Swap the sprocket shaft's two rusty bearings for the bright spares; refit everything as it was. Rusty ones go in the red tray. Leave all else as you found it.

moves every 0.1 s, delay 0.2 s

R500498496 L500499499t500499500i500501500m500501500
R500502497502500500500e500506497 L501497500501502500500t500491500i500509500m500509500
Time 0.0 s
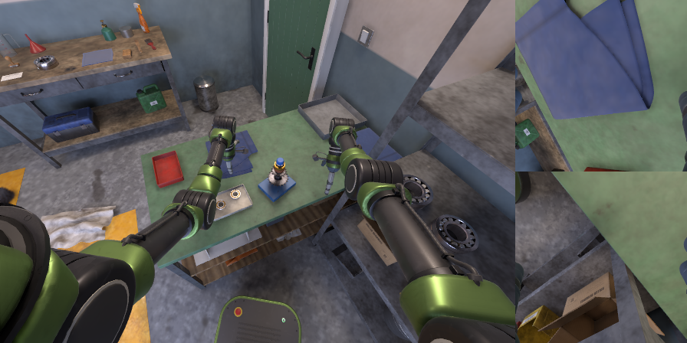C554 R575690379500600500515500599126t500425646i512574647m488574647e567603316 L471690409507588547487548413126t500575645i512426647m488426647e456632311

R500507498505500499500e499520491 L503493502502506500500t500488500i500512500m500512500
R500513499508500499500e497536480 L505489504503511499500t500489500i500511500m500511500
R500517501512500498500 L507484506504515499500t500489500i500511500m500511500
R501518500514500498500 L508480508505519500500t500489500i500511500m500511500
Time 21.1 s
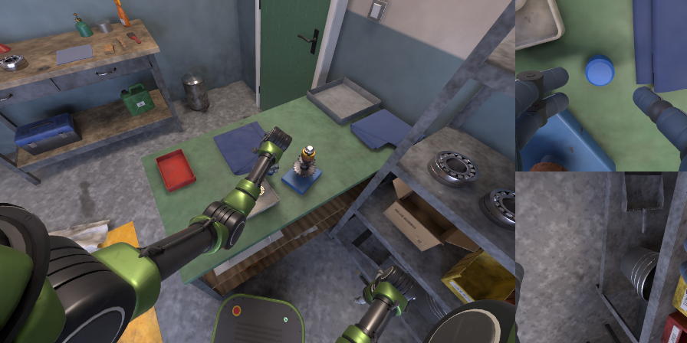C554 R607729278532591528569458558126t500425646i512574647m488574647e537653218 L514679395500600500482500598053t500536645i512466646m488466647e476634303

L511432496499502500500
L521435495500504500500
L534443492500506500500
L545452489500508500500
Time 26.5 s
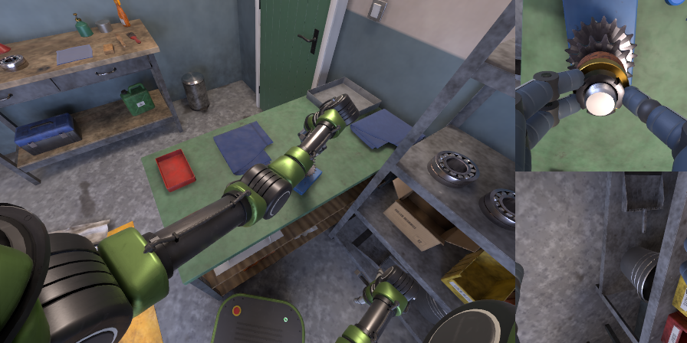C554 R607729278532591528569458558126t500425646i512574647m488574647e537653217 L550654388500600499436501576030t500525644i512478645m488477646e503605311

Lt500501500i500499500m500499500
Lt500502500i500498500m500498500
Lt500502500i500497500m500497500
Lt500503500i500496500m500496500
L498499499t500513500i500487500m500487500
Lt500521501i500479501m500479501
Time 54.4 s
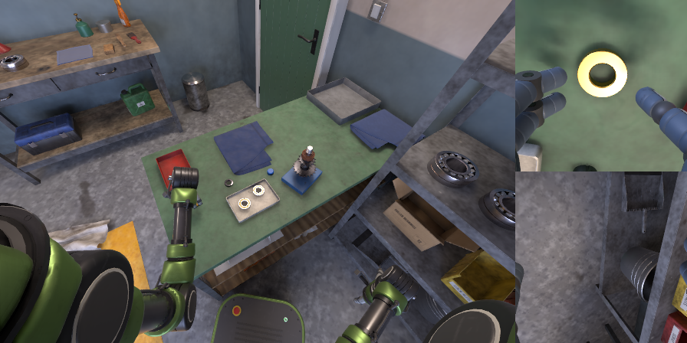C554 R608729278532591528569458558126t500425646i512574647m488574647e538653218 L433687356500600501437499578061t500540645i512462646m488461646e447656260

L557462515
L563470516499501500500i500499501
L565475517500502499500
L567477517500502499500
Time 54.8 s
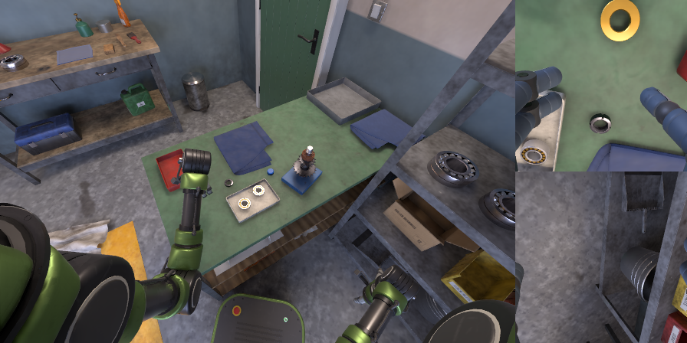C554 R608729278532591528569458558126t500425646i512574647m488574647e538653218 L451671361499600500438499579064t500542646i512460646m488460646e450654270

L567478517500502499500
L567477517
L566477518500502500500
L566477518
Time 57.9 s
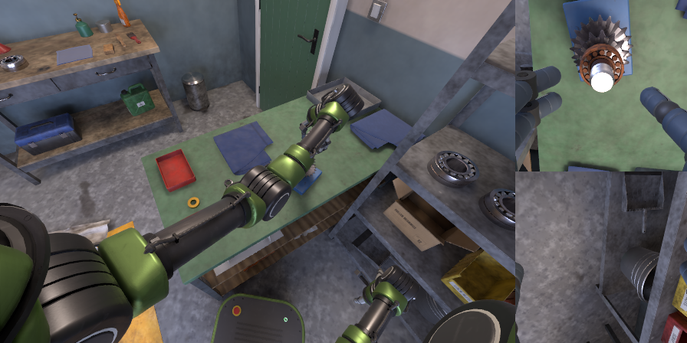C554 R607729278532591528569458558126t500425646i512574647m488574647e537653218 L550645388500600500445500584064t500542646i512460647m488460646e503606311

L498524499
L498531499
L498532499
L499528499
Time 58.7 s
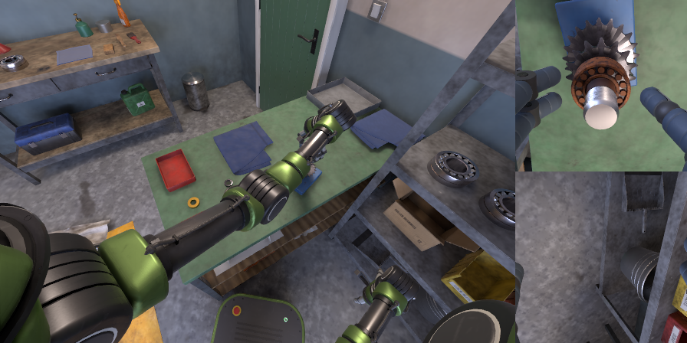C554 R607729278532591528569458558126t500425646i512574647m488574647e537653218 L550659388500600500445500584064t500542646i512460647m488460646e501609309

hold
hold
Lt500496500i500504500m500504501
Lt500488500i500512500m500512501
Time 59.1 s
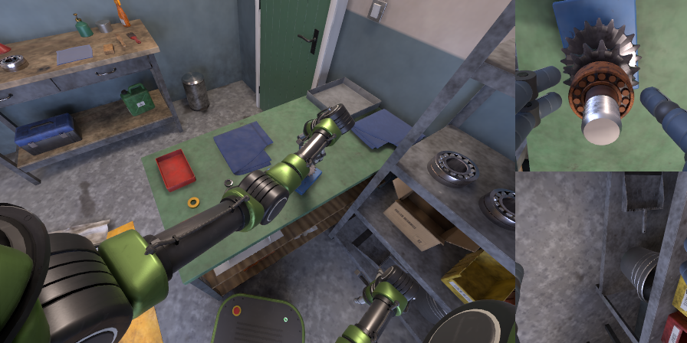C554 R607729278532591528569458558126t500425646i512574647m488574647e537653218 L550661388500600500445500584064t500541646i512460647m488460646e501610309

Lt500488500i500512500
Lt500496499i500504499m500503499
Lt500488497i500508498m500509498
Lt500478492i500515495m500517495
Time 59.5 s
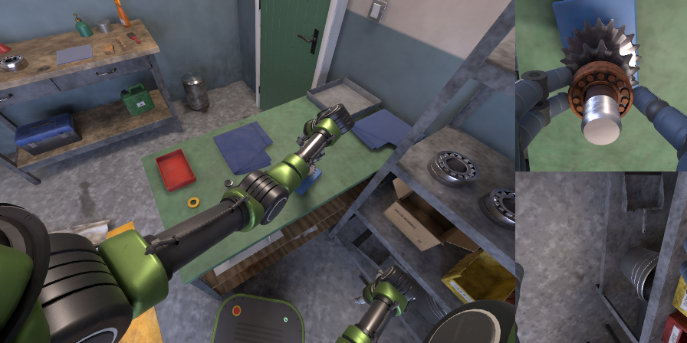C554 R607729278532591528569458558126t500425646i512574647m488574647e537653218 L550661388500600500445500584047t500533645i512469647m488468647e501610309

L499497499t500473490i500520494m500521494
L499488498t500475491m500521494
L499478498t500474491i500521494m500523493
L499466498
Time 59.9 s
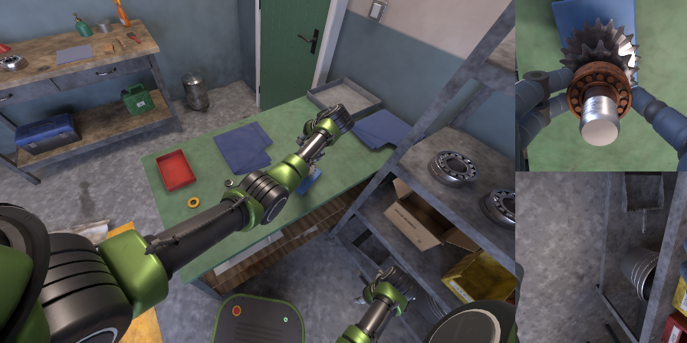C554 R607729278532591528569458558126t500425646i512574647m488574647e537653217 L550660388500600500445500584043t500530644i512471646m488469646e501610309

L498458498
L491454498500499500500m500523494
L480456499
L462471500500497500500
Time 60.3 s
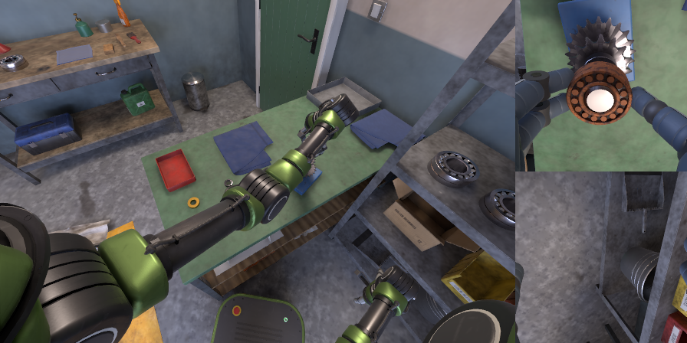C554 R607729278532591528569458558126t500425646i512574647m488574647e537653217 L549647388500600500445500584042t500530644i512471646m488469646e502608310

L445488501500496500500
L434504502500494500500
L430512502500494500500
L430515502500494500500
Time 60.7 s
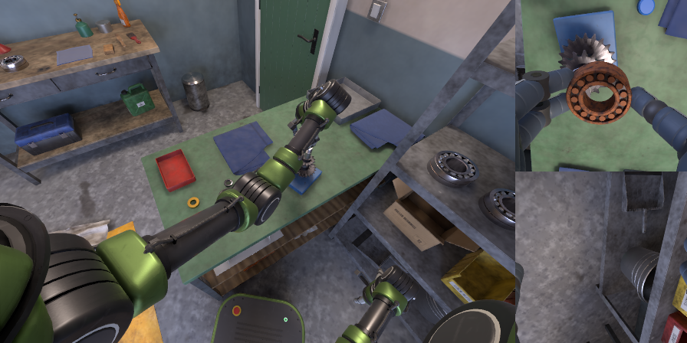C554 R607729278532591528569458558126t500425646i512574647m488574647e537653218 L532643389500600500441500581042t500530644i512471646m488470646e494616310

L431516501500495500500
L431517501500495500500
L430517501500495501500
L430517501500494501500
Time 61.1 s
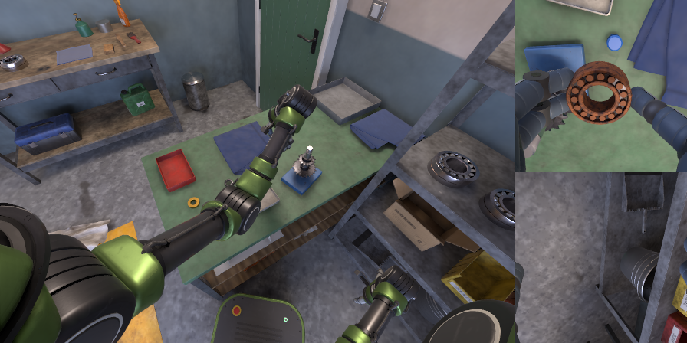C554 R607729278532591528569458558126t500425646i512574647m488574647e537653218 L513648389501600501437500578042t500530644i512471646m488470646e482627308

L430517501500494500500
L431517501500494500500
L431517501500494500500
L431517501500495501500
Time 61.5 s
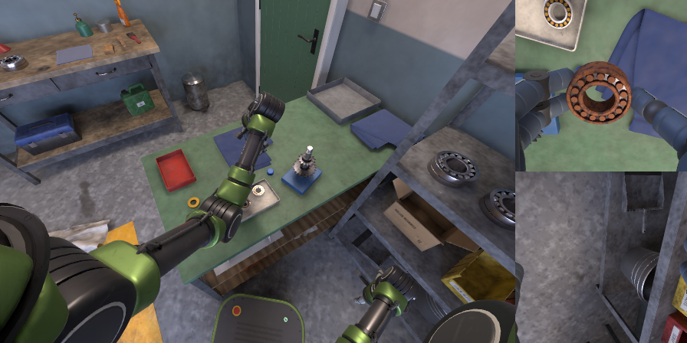C554 R607729278532591528569458558126t500425646i512574647m488574647e537653218 L490654390501600500432500573042t500530644i512471646m488470646e471634305

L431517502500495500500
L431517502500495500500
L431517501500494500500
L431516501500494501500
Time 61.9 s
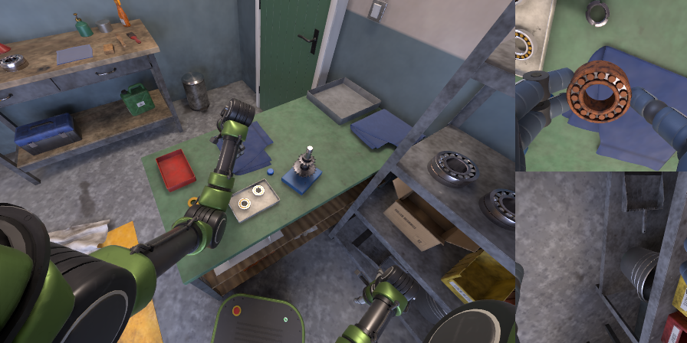C554 R608729278532591528569458558126t500425646i512574647m488574647e537653218 L465661391501600500427500569042t500530644i512471646m488470646e460639302

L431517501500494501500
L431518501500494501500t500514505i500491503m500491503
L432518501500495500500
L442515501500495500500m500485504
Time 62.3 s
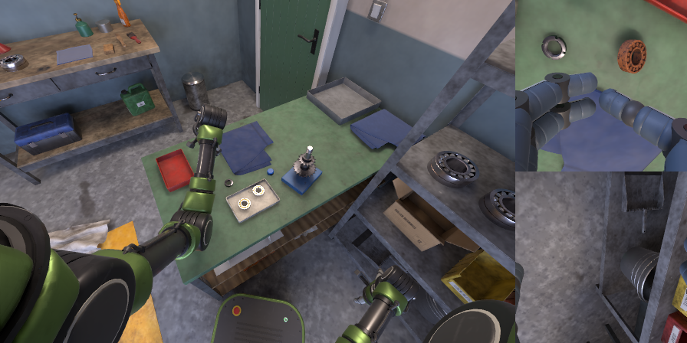C554 R608729278532591528569458558126t500425646i512574647m488574647e538653218 L443667392500600500423500564016t500516641i512482644m488483644e451641301

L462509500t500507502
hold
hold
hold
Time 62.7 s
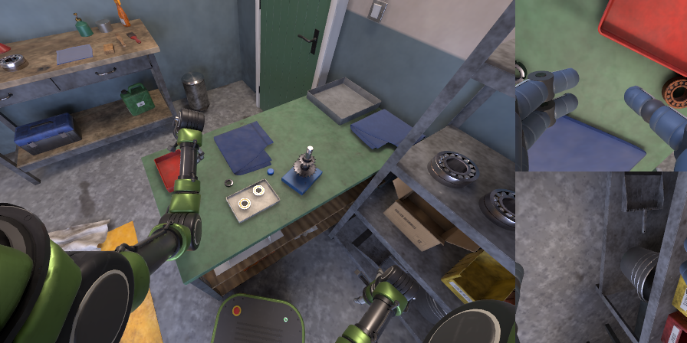C554 R608729278532591528569458558126t500425646i512574647m488574647e538653218 L431670392500600500421501561038t500528645i512473646m488473646e446642300

hold
L497500504502500498500t500502500i500497500m500498500
L493502511504500495500t500511500i500489500m500489500
L487504520508500491500t500513500i500487500m500487500
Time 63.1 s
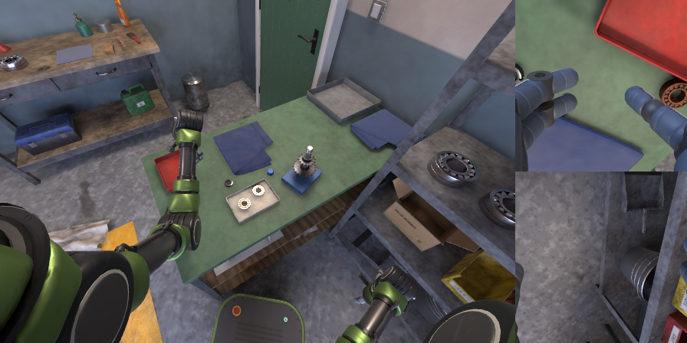C554 R608729278532591528569458558126t500425646i512574647m488574647e538653218 L430670393500600500421500561039t500529645i512473646m488472646e446642300

L482506527511500488500
L478508533513500486500
L476508536515500484500
L475508538515500484500
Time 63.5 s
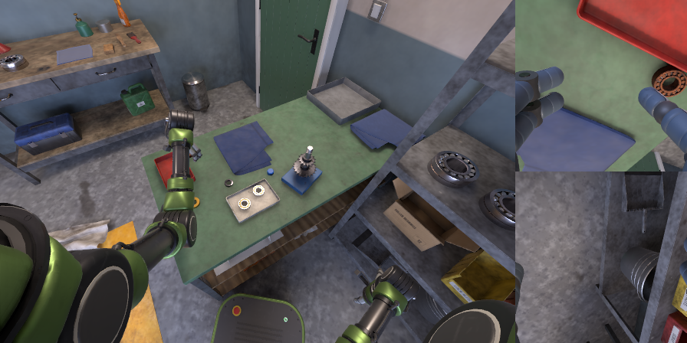C554 R608729278532591528569458558126t500425646i512574647m488574647e538653218 L426672401512599510421504561063t500541645i512461646m488460646e441640302

L476509538516500483500
L476511538516500483500
L476514537515500484500
L479523532513500486500
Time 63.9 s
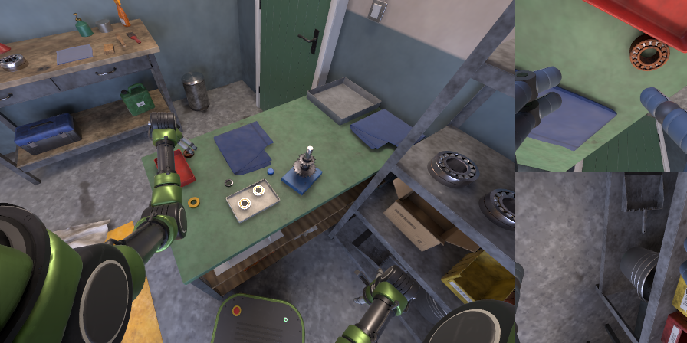C554 R608729278532591528569458558126t500425646i512574647m488574647e538653218 L417676416533590528422509563064t500542645i512460646m488460646e434637306

L484532525511500489500
L491534515
L495529506
L499518501502500499500
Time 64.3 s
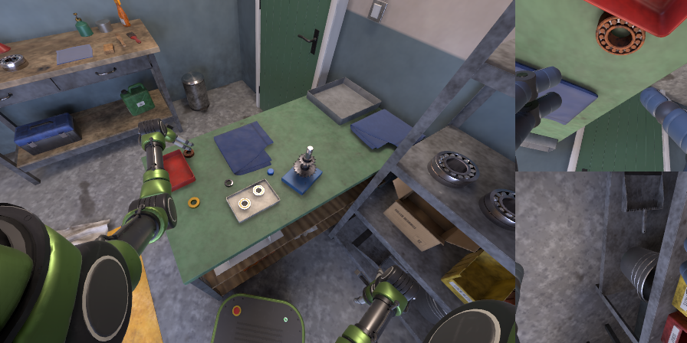C554 R608728278532591528569458558126t500425646i512574647m488574647e538653217 L413685424543582537424511564064t500542645i512460646m488460646e428632310

L500509499
hold
hold
hold
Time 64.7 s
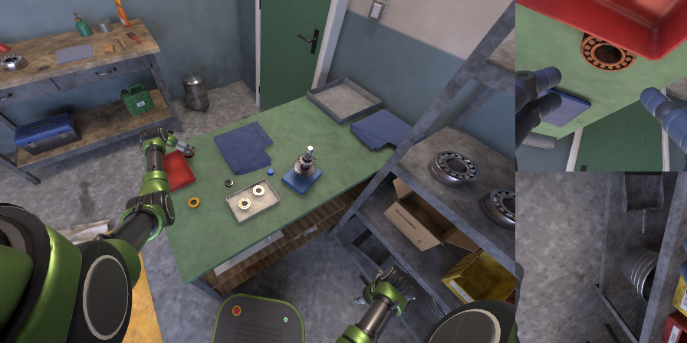C554 R608729278532591528569458558126t500425646i512574647m488574647e538653218 L412689425543582538424511564064t500542645i512460646m488460646e427631310

hold
hold
L502498499
L503498499
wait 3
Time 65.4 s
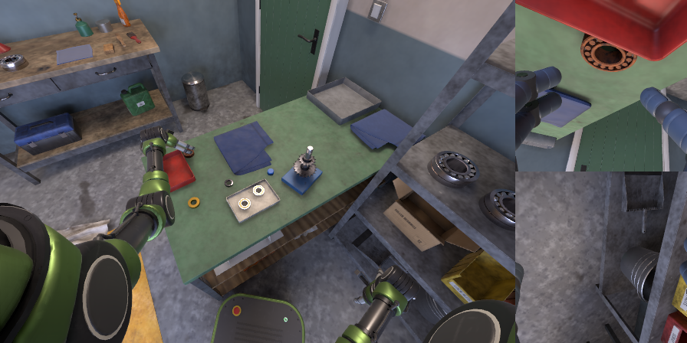C554 R608729278532591528569458558126t500425646i512574647m488574647e538653218 L413689425543582538424511564064t500542645i512460646m488460646e428632310

L500507498
L500514498
L500521498
L500522499
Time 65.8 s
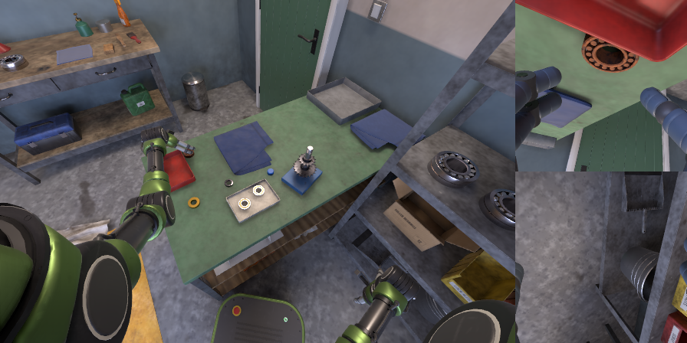C554 R608729278532591528569458558126t500425646i512574647m488574647e538653218 L413691424543582538424511564064t500542645i512460646m488460646e428632310

L501519499
L501514499
L501508498
hold
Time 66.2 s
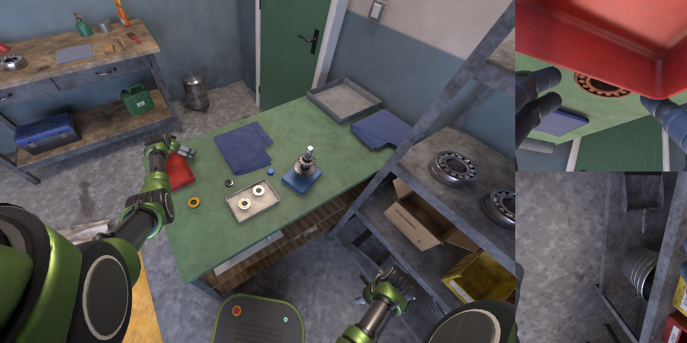C554 R608729278532591528569458558126t500425646i512574647m488574647e538653217 L413698424544582538424511564064t500542645i512460646m488460646e427630312

hold
hold
hold
L500489499
L500479499
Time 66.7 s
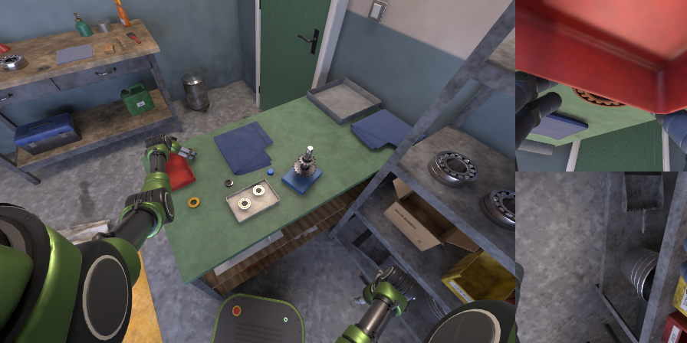C554 R608729278532591528569458558126t500425646i512574647m488574647e538653218 L413699424543582538424511564064t500542645i512460646m488460646e427630312

L500471499
L500471499
L500478499
hold
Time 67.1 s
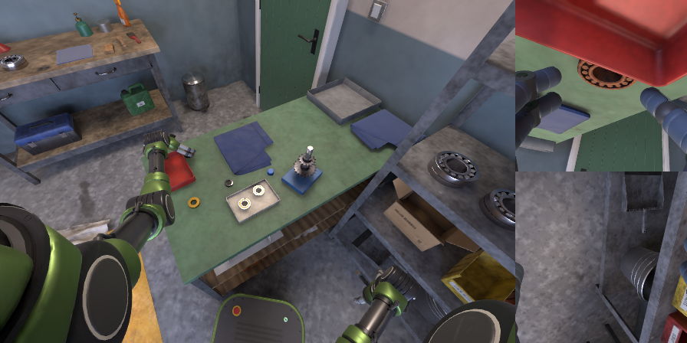C554 R608729278532591528569458558126t500425646i512574647m488574647e538653218 L413692424543582538424511564064t500542645i512460646m488460646e428632310

hold
hold
hold
L500506499
L500514499
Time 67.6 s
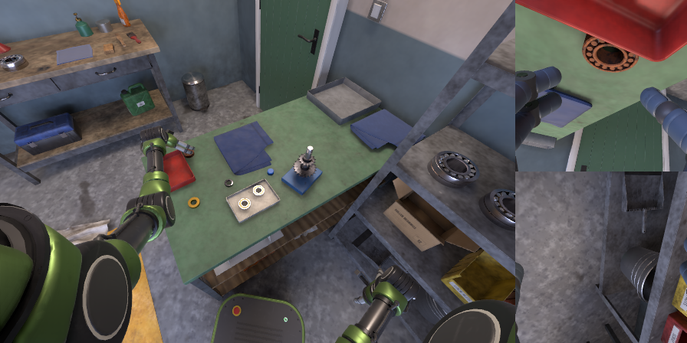C554 R608729278532591528569458558126t500425646i512574647m488574647e538653218 L413689424543582538424511564064t500542645i512460646m488460646e428632310

L500521499
L500522499
L500519499
L500515499
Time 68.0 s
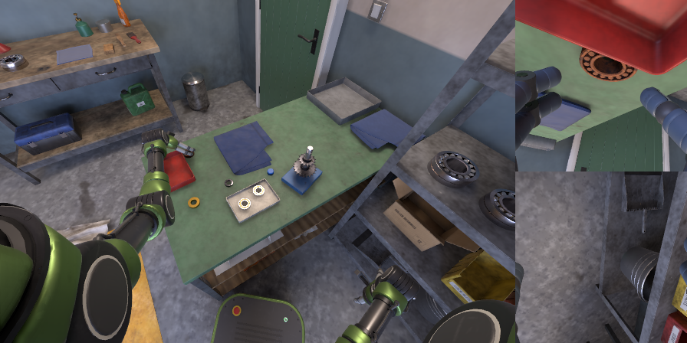C554 R608729278532591528569458558126t500425646i512574647m488574647e538653218 L413694424543582538424511564064t500542645i512460646m488460646e427631311

hold
hold
hold
hold
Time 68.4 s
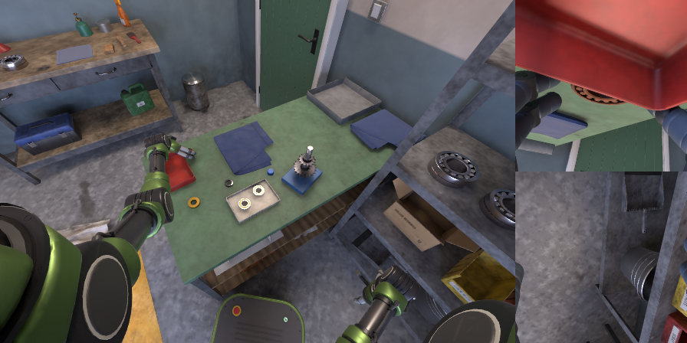C554 R608729278532591528569458558126t500425646i512574647m488574647e538653217 L412699424544582538424511564064t500542645i512460646m488460646e427630312

L501489499
L500479499
L500471499
L500471499
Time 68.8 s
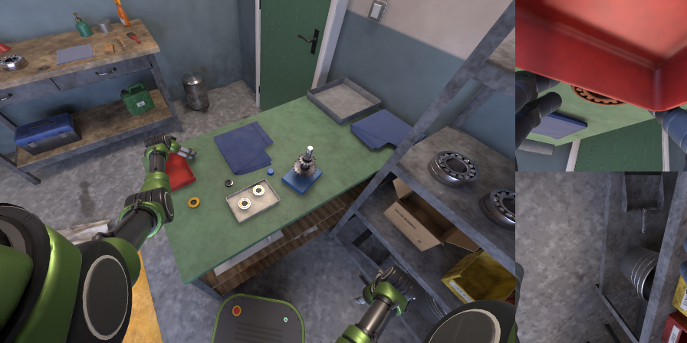C554 R608729278532591528569458558126t500425646i512574647m488574647e538653217 L412696424543582538424511564064t500542645i512460646m488460646e427630311

L501479499
L501488499
hold
hold
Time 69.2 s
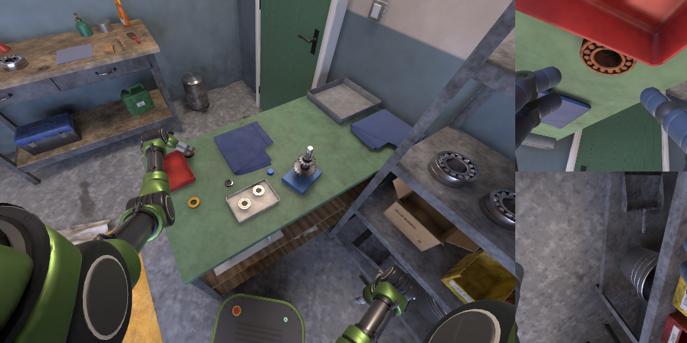C554 R608729278532591528569458558126t500425646i512574647m488574647e538653218 L412689425543582538424511564064t500542645i512460646m488460646e428632310

hold
L501506499
L501514500
L501521500
L500522500500500501500
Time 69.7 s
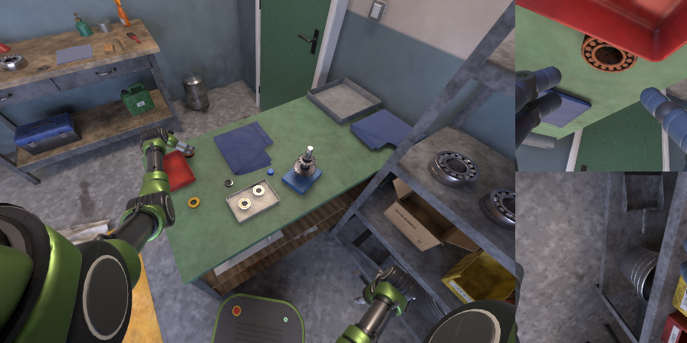C554 R608729278532591528569458558126t500425646i512574647m488574647e538653218 L413691424543582538424511564064t500542645i512460646m488460646e428631310

L500519499
L501515499
hold
L501503499
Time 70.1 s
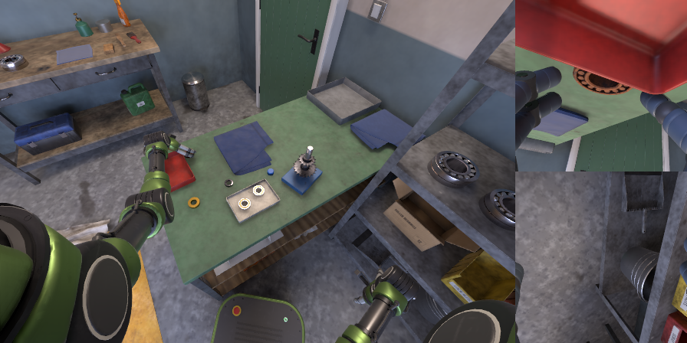C554 R608729278532591528569458558126t500425646i512574647m488574647e538653217 L412697425543582537424511564064t500542645i512460646m488460646e427630312

hold
hold
L500489499
L500479499
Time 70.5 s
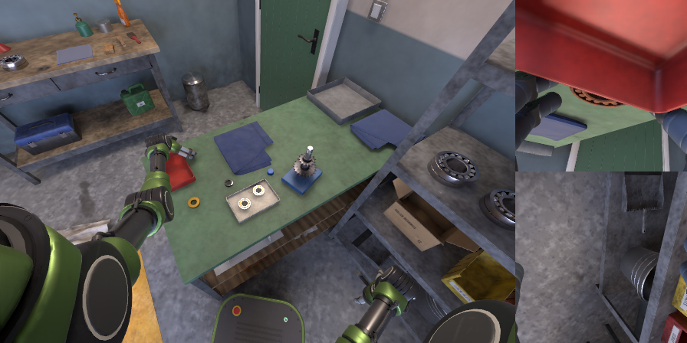C554 R608729278532591528569458558126t500425646i512574647m488574647e538653218 L413699425543582538424510564064t500542645i512460646m488460646e427629313

L500471499
L500471498
L501479498
hold
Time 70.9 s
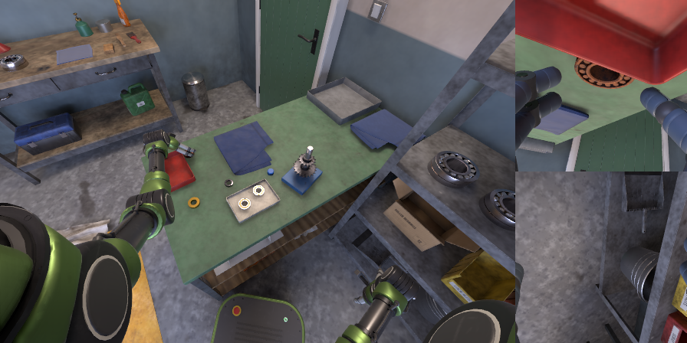C554 R608729278532591528569458558126t500425646i512574647m488574647e538653218 L413692425543582538424510564064t500542645i512460646m488460646e428631311

L501495499
hold
hold
L500506499
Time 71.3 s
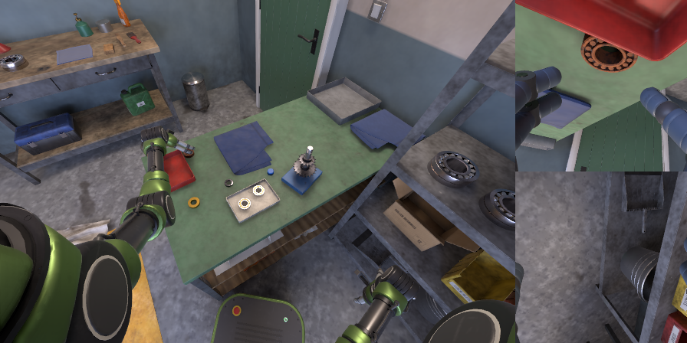C554 R608729278532591528569458558126t500425646i512574647m488574647e538653217 L413689425543582537424510564064t500542645i512460646m488460646e428632310

L499514498
L499521498
L500522498
L500519499
L501515499
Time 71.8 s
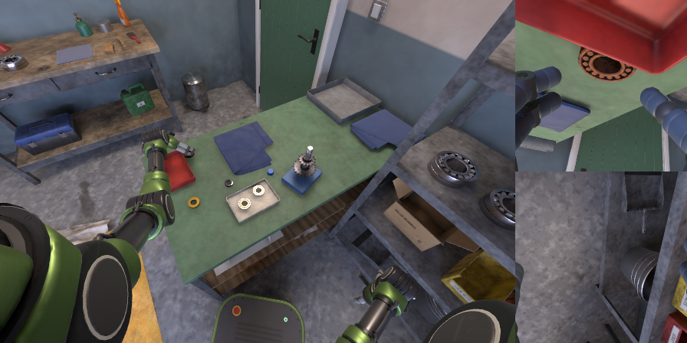C554 R608729278532591528569458558126t500425646i512574647m488574647e538653218 L412695425543582537424511564064t500542645i512460646m488460646e427631311

hold
hold
L500500498
hold
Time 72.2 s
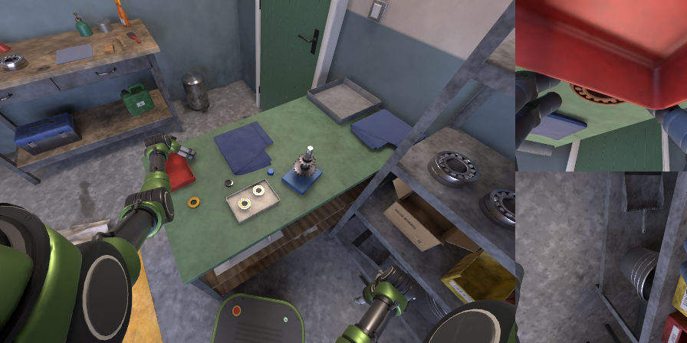C554 R608729278532591528569458558126t500425646i512574647m488574647e538653217 L412699424543582537424511564064t500542645i512460646m488460646e427630312

hold
hold
L501489499
L501479499
L501471499
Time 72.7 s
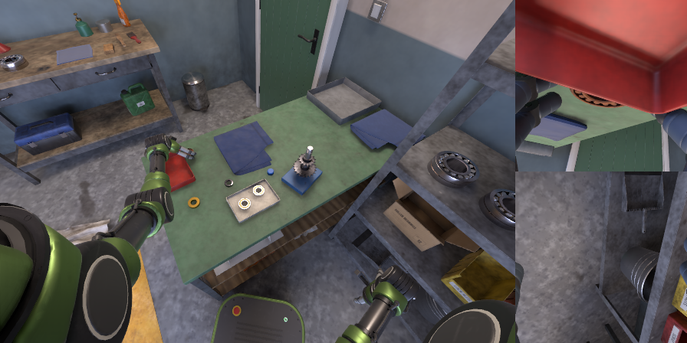C554 R608729278532591528569458558126t500425646i512574647m488574647e538653217 L412698424543582538424510564064t500542645i512460646m488460646e427630312

L501471499
L500479499
L500488499
hold
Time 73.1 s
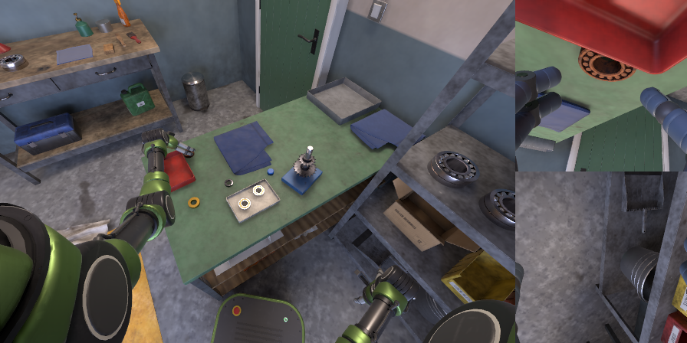C554 R608729278532591528569458558126t500425646i512574647m488574647e538653218 L412690425543582538424510564064t500542645i512460646m488460646e428632310

hold
hold
L501506499500500499500
L501514499
L501521499
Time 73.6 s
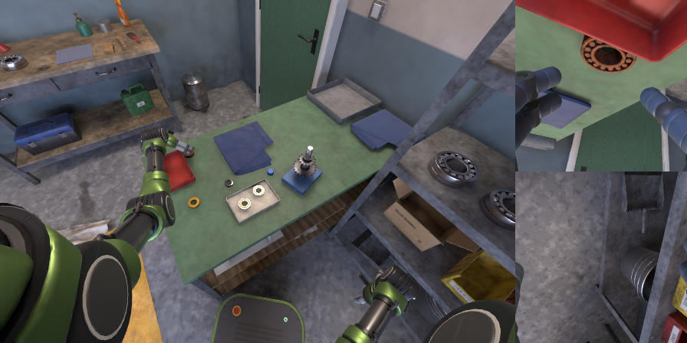C554 R608729278532591528569458558126t500425646i512574647m488574647e538653218 L412689424543582537424511564064t500542645i512460646m488460646e428632310

L500522500
L500519500
L500514499
L501508498
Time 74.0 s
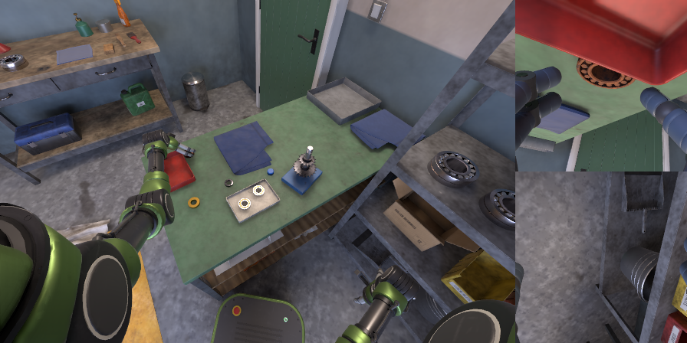C554 R608729278532591528569458558126t500425646i512574647m488574647e538653218 L412697425544582537424511564064t500542645i512460646m488460646e427630312

hold
L501500499
hold
hold
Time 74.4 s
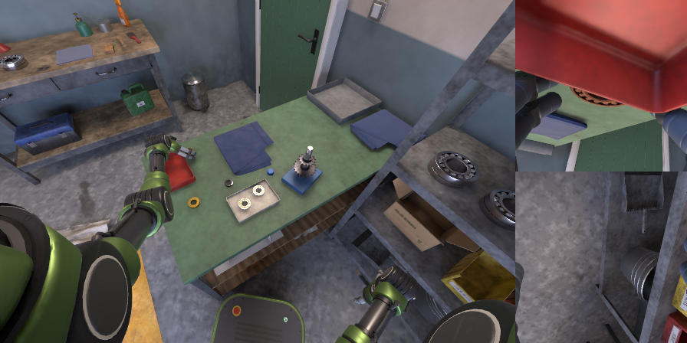C554 R608729278532591528569458558126t500425646i512574647m488574647e538653218 L412699425543582537424511564064t500542645i512460646m488460646e427629312

hold
L500489499
L500479499
L500471499
L501471498
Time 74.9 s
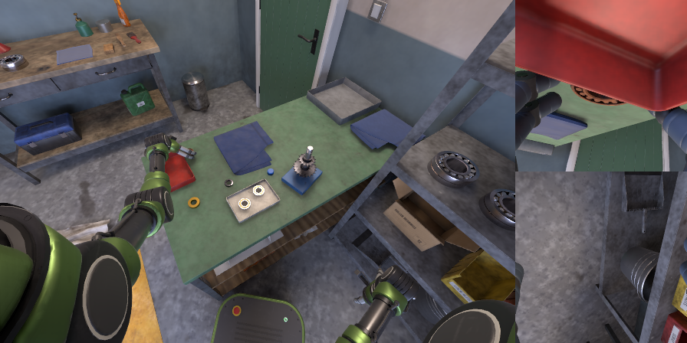C554 R608729278532591528569458558126t500425646i512574647m488574647e538653217 L412696425543582537424511564064t500542645i512460646m488460646e427630312

L501479498
hold
hold
hold
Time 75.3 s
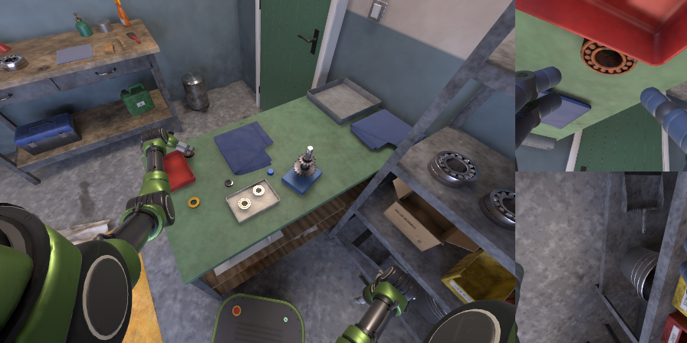C554 R608729278532591528569458558126t500425646i512574647m488574647e538653218 L412689425543582538424511564064t500542645i512460646m488460646e428632310

hold
L500506499
L500514499
L500520499
L500522499
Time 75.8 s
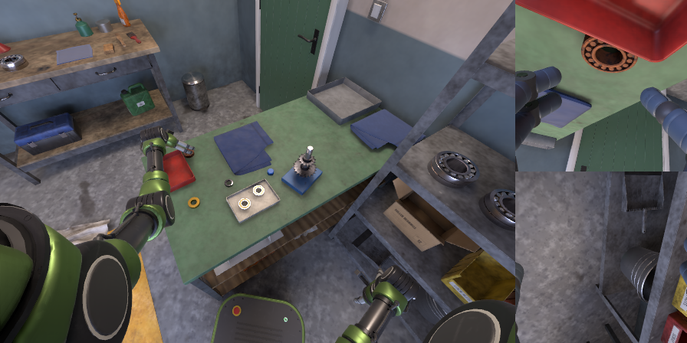C554 R608729278532591528569458558126t500425646i512574647m488574647e538653218 L412691424544582537424511564064t500542645i512460646m488460646e427631311

L500519499
L500515499
hold
L501503499
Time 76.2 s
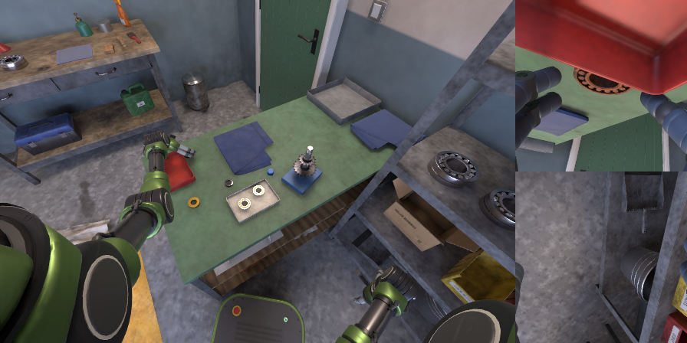C554 R608729278532591528569458558126t500425646i512574647m488574647e538653217 L412697425544582537424511564064t500542645i512460646m488460646e427630312

hold
hold
hold
L500489499
L500479499
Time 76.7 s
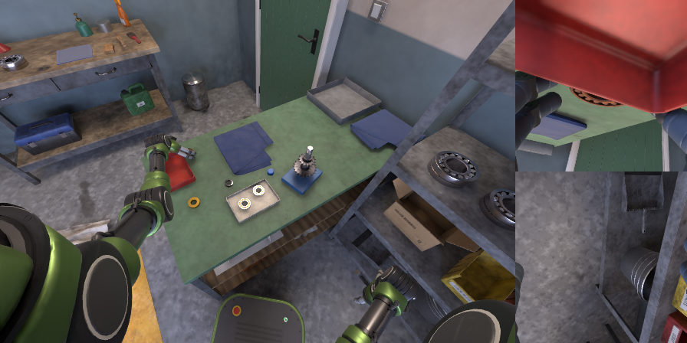C554 R608729278532591528569458558126t500425646i512574647m488574647e538653218 L412699425543582537424511564064t500542645i512460646m488460646e427629313

L500471499
L501471498
L501479498
hold
